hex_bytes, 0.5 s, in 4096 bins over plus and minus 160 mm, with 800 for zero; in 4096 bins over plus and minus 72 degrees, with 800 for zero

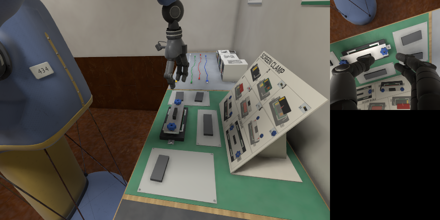R 34 278 684, 3 100 5, 51 -6 86, 54, tips 0 -39 176, 15 37 177, -15 37 178. Camera 445, -3 53 85, 100 6 0

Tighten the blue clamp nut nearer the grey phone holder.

80480F78E800800800A318007FA80D8007FC80E80080D801
